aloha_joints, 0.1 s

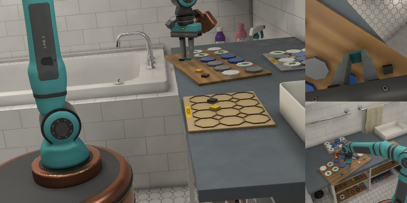R joints -1 -4 120 0 64 -40, 576 11 49, 0 0 -100, -65 76 0, 20. Camera 16 -1504 415, 24 92 -32, 95 -29 -9
[-0.019, -0.074, 2.103, 0.002, 1.110, -0.692, 0.19]

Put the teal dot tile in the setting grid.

[0.100, -0.084, 2.097, 0.002, 1.126, -0.786, 0.00]
